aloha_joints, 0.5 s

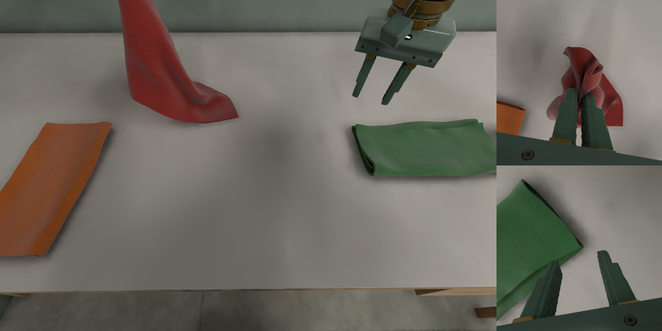R joints 125 42 -95 94 -117 117 38, 578 -224 910, -1 0 -100, 44 90 -1, 40. L joints 123 24 -65 67 124 -138 96, 689 201 1070, 39 4 -92, 10 -99 0, 7. Torso joints 146. Base. Head 0 54. Camera 234 1 1165, 58 0 -81, 0 -100 0
[2.146, 0.421, -1.133, 1.177, 2.163, -2.404, 1.681, 0.06, 2.185, 0.737, -1.667, 1.633, -2.037, 2.039, 0.670, 0.37, 0.146, 0.000, 0.000, 0.000, -0.001, 0.948]

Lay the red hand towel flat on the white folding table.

[2.146, 0.345, -1.126, 1.133, 2.141, -2.407, 1.709, 0.04, 2.186, 0.737, -1.666, 1.633, -2.037, 2.039, 0.670, 0.37, 0.146, -0.002, 0.024, 0.007, -0.001, 0.950]
